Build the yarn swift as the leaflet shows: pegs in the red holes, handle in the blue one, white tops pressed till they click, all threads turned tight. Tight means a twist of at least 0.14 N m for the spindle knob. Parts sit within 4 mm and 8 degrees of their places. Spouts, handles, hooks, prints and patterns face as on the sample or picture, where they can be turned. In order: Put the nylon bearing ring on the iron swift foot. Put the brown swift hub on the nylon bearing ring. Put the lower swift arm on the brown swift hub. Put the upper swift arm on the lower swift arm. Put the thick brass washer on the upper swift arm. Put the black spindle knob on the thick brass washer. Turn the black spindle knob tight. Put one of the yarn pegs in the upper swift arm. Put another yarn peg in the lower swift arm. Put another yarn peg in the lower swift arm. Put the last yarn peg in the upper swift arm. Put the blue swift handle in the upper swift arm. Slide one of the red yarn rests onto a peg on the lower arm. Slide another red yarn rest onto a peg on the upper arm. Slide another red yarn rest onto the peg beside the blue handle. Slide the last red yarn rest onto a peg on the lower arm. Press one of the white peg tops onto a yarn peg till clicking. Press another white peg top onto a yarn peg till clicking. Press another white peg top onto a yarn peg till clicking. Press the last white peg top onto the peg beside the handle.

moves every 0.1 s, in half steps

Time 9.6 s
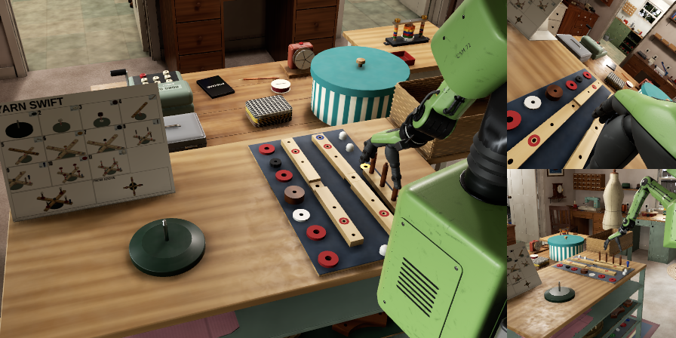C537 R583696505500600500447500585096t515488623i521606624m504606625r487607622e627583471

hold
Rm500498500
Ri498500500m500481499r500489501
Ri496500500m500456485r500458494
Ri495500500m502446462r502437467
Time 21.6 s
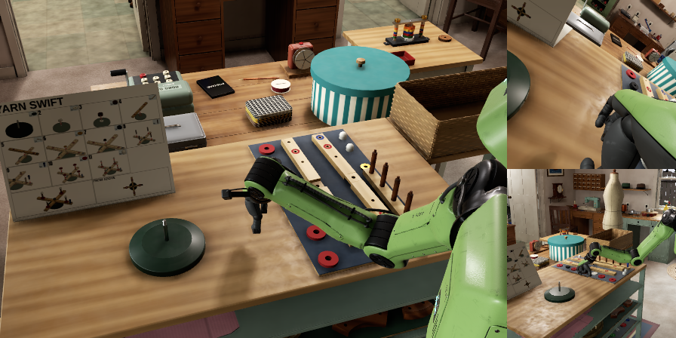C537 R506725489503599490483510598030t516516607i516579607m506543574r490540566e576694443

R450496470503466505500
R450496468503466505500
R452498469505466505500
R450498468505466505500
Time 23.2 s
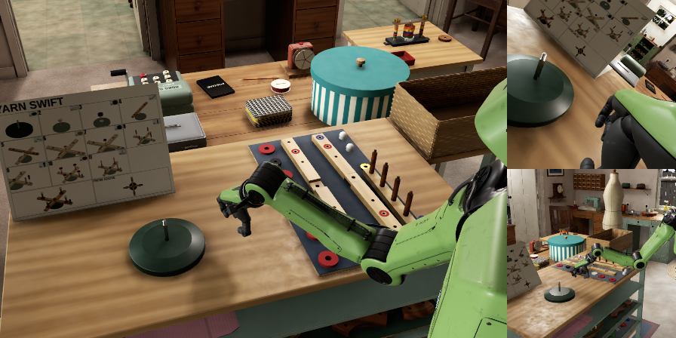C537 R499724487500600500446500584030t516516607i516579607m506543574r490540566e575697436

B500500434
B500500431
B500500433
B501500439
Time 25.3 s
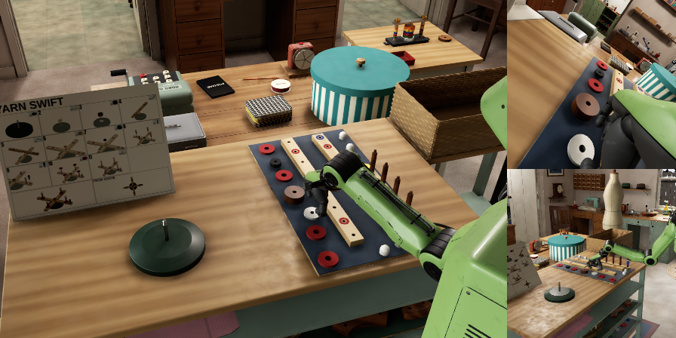C537 R546730511500600500473500596030t516516607i516579607m506543574r490540566e605698438

R502528498500498500500
R500532498500496500500
R500528500
R500522500500498500500
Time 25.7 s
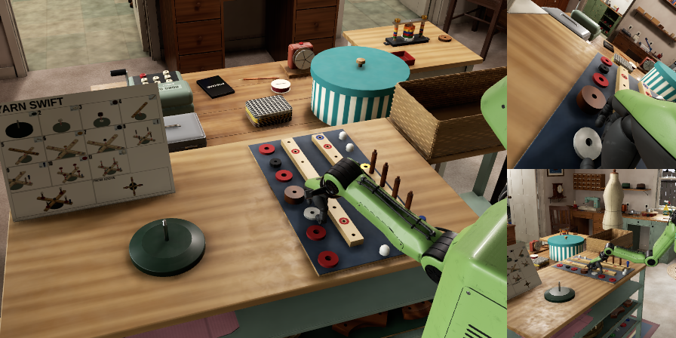C537 R547736511500600500471500596030t516516607i516579607m506543574r490540566e606699436

R500518500
hold
Rt500503500i500495501
Rt501505500
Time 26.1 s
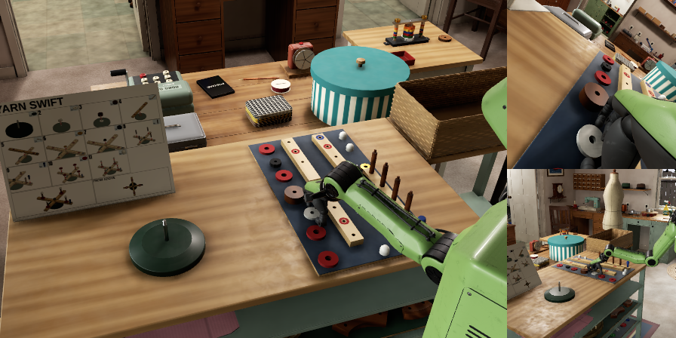C537 R546738511500600500471500596029t516516607i516578607m506543574r490540566e606699436

Ri500495500
Rt501505500i501495500
Rt500500499i500498500
Rt500504499i501495499m500500498r500500498
Rt500508498i501491497m500500497r500500497
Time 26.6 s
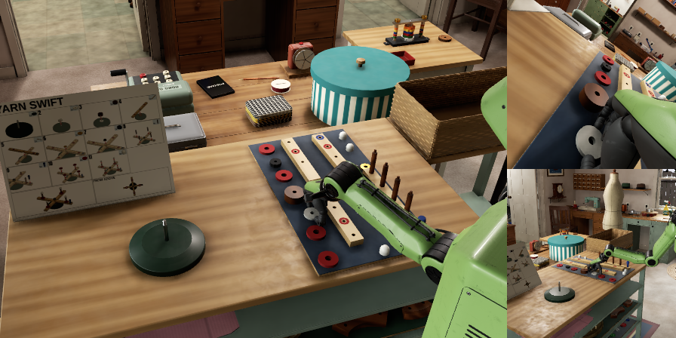C537 R546738511500600500471500596024t516520606i516574607m506543574r490540565e606699436

R500504498t501510498i502489497m500500497r500500497
Rt501510498m500500497r500500497
Rt501511497m500500497r500500497
Rm500500497r500500497
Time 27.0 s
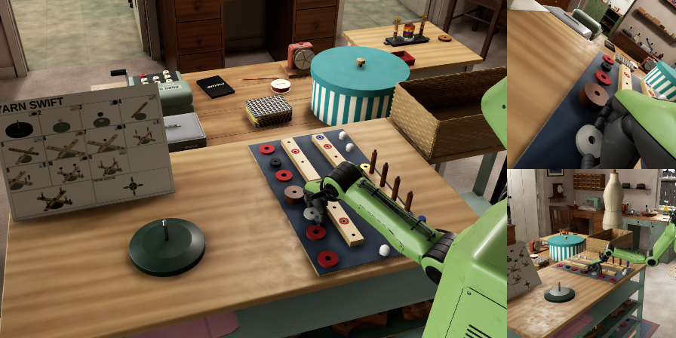C537 R546738511500600500471500596023t516521606i517573607m506544569r490540561e606699436

Rm500500497r500501497
hold
Rt501510497m500500497r500501497
R500496500
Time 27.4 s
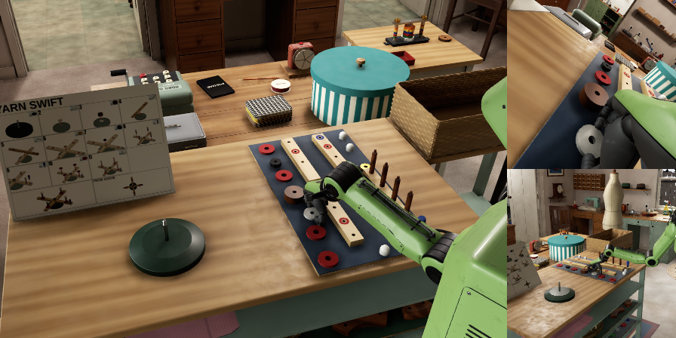C537 R546738511500600500471500596023t516521606i517574607m506544566r490541558e606699436

R500488500m500500497r500501498
R500476500500502500500t500509497i501491497m500501498
R498466500t500505499i501494498r500501499
R487448508t500503499i501495498m500501499
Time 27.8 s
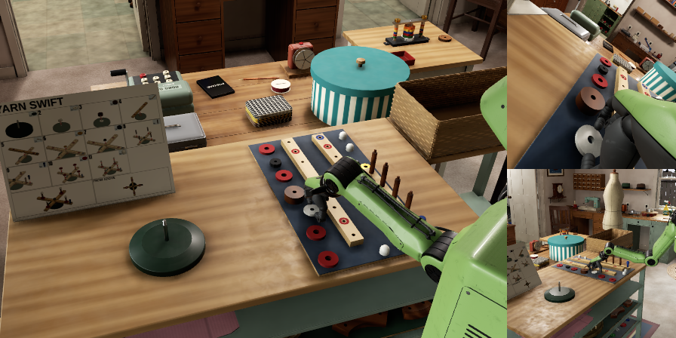C537 R546734511500600500472500596023t516521606i516573608m506544563r490543556e606699437

R471432520
R451430533498494498500
R433436543498490498500t500504499i500496499
R426440548498488500500
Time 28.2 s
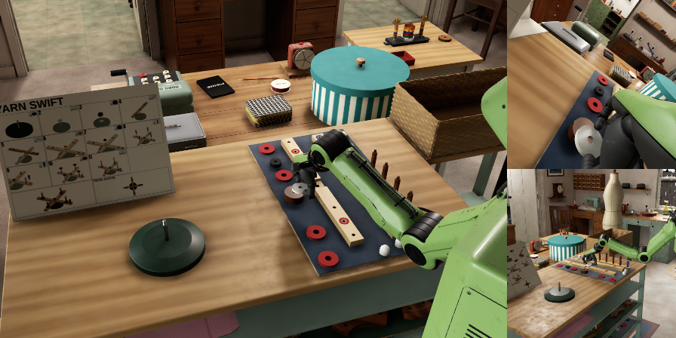C537 R536719518501600499468501595024t516520607i517573607m506545562r490543555e594691444

R430442548500486500500
R440448540502488500500t501505499i501495499
R453460531502490502500t501505499i501495499
R473478518t500503499i500497499
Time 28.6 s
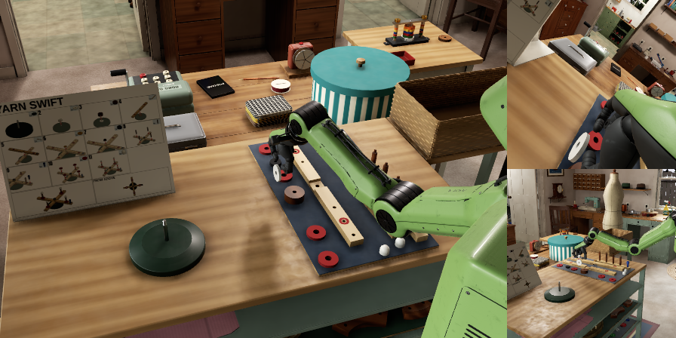C537 R523708527501600499460501591016t517525606i517568606m506545562r490543555e581677452

Rt500505499i500495499
R500500500502500500500t500499501i500498502m500499512r500497511
Rt501502501i500497502
Rt501502501i500497501r500499508
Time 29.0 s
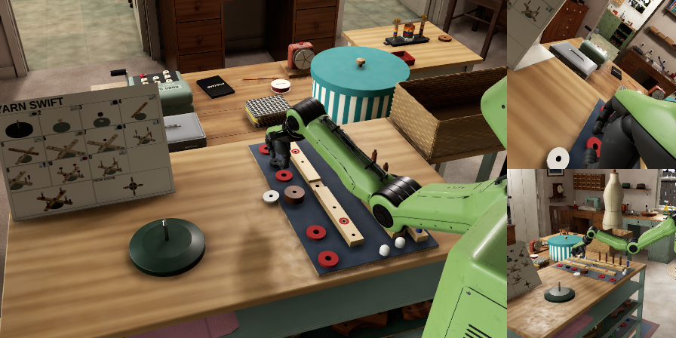C537 R522707528500600500459500591012t517527606i518565608m506543572r490540564e580676452

R500500498500500500500t501503500i501495500
Rt500504500i501495500
R500500500t500504500i501495500
Ri500495500
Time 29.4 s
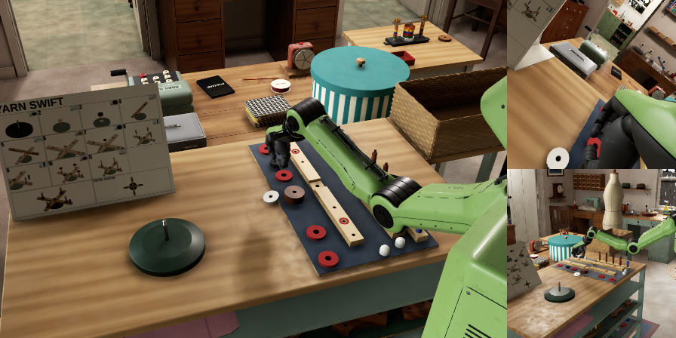C537 R522707527500600500459500591004t518532606i519559608m506544574r490540566e580676452

Rt500503500i500495500
Rt500503500i500495500
Rt500503500i501495500
Rt500503500
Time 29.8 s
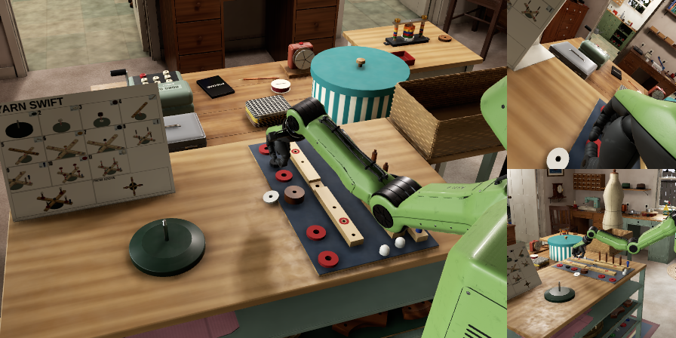C537 R522707527500600500459500591000t518536606i519553608m506544574r490540566e580676452

Rt500495500i499510499
Rt499487500i497519499
Rt497479501i497525500
hold
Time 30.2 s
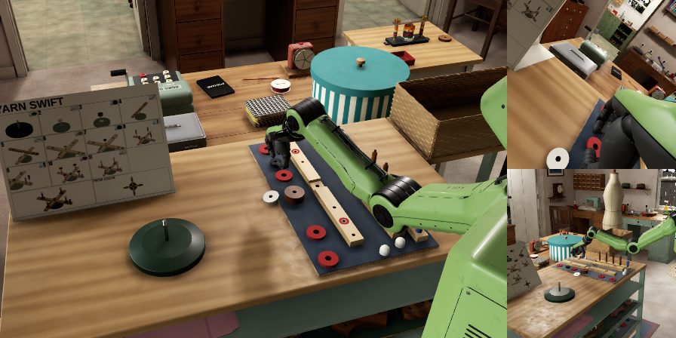C537 R522707527500600500459500591019t516524607i517571608m506544574r490540566e580676452

Rt499491501
hold
hold
B500500502
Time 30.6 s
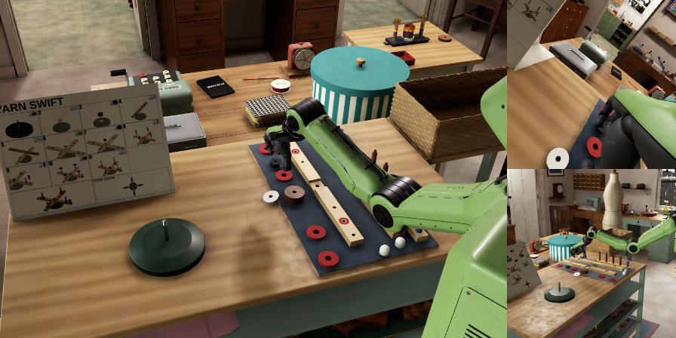C537 R522707527500600500459500591032t515515608i516579608m506544574r490540566e580676452

B500500512
B500500528
R496500497 B500500545
B500500558
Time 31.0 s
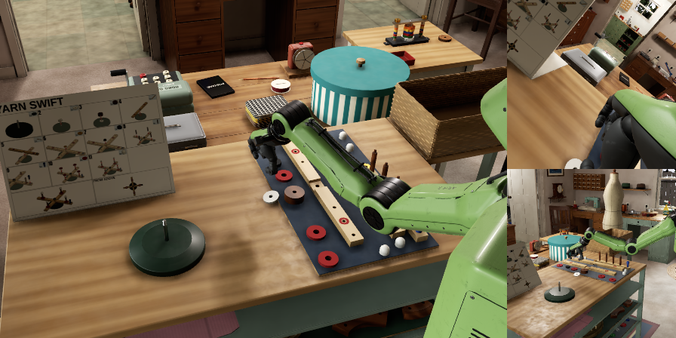C537 R509707521500600500452500588032t516515608i516579608m506544574r490540566e572676450

R496500497 B500500565
B500500566
B500500561
B500500552
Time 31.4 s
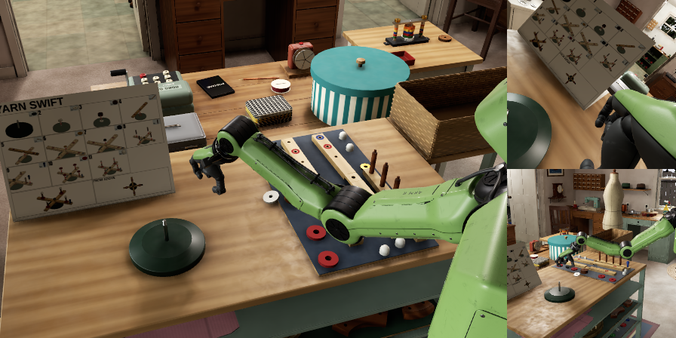C537 R476707500500600500436500577032t516515608i516579608m506544574r490540566e553676443

B500500538
R502500500 B500500522
R504500503
hold
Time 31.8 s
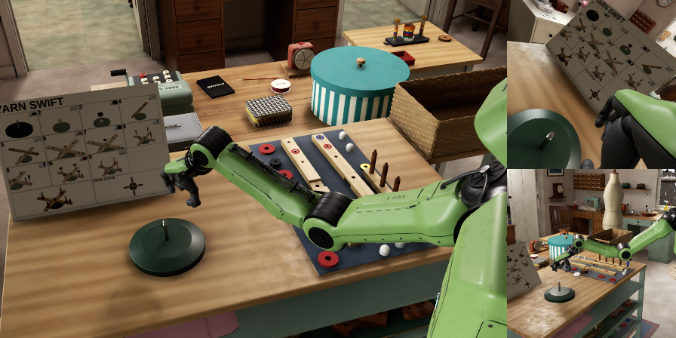C537 R465707490500600500430500571032t516515608i516579608m506544574r490540566e546676439

hold
hold
hold
R522508515500506498500
